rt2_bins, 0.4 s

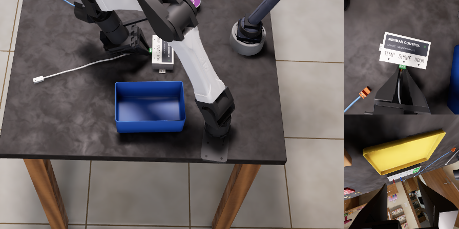R 315 -346 119, 59 39 -71, -34 91 22, 75. L 282 97 21, -41 -6 -91, -14 99 0, 14. Camera 172 1020 1308, 1 -49 -87, -99 -13 6

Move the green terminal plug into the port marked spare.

0 128 128 128 128 128 128 0 129 127 129 127 127 128 154
